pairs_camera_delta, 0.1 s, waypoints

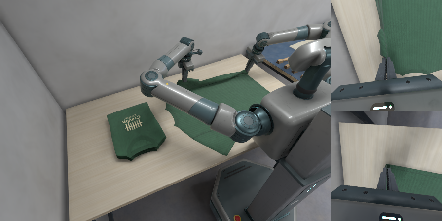R 600 -304 1389, 0 52 86, 37 80 -48, 4. L 122 -199 1230, 4 61 79, 38 73 -57, 4. Base. Camera 897, -9 -69 -72

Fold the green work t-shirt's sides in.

R: position x=+11 y=+21 z=-14 rotation rx=+7.3 ry=-2.5 rz=+1.5 grip=-4 | L: position x=+31 y=+67 z=-38 rotation rx=+0.1 ry=+0.1 rz=-0.1 grip=+1 | base forward=+0 left=+1 turn_left=+0.0
